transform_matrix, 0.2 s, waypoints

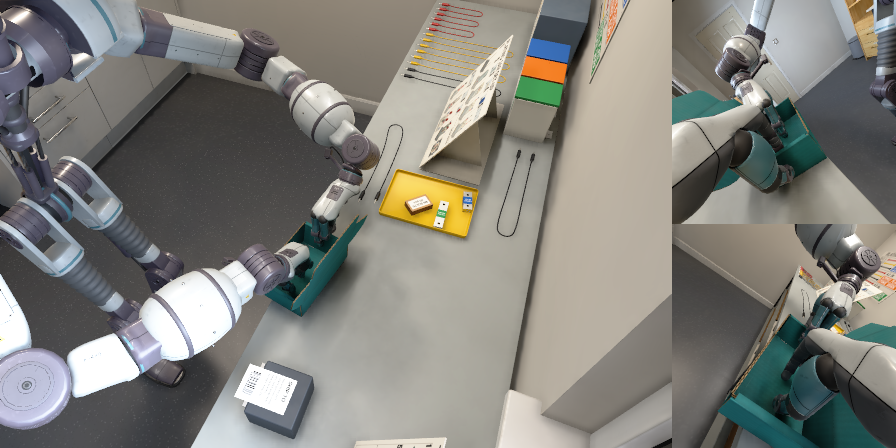R 606 65 805, 7 1 -100, 13 99 2, 15, tips 21 33 154, 23 83 155, 9 54 93. L 631 203 825, 2 -27 -96, 19 95 -26, 3, tips 23 -42 152, 24 -75 154, 9 -56 79. Base. Camera 960 -498 1878, -24 57 -79, 93 37 -1
right matrix: -0.989 0.130 0.069 0.606 0.132 0.991 0.014 0.065 -0.067 0.023 -0.998 0.805; gripper: 0.015; thumb: 0.021 0.033 0.154; index: 0.023 0.083 0.155; middle: 0.009 0.054 0.093
left matrix: -0.982 0.186 0.021 0.631 0.174 0.947 -0.270 0.203 -0.070 -0.261 -0.963 0.825; gripper: 0.003; thumb: 0.023 -0.042 0.152; index: 0.024 -0.075 0.154; middle: 0.009 -0.056 0.079
base: 0.000 0.000 0.000

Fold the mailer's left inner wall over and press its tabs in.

right matrix: -0.989 0.134 0.061 0.602 0.137 0.990 0.037 0.064 -0.056 0.045 -0.997 0.788; gripper: 0.018; thumb: 0.031 0.031 0.155; index: 0.023 0.084 0.155; middle: 0.009 0.055 0.092
left matrix: -0.982 0.188 0.028 0.633 0.171 0.936 -0.306 0.203 -0.084 -0.296 -0.952 0.828; gripper: 0.000; thumb: 0.025 -0.064 0.145; index: 0.028 -0.052 0.145
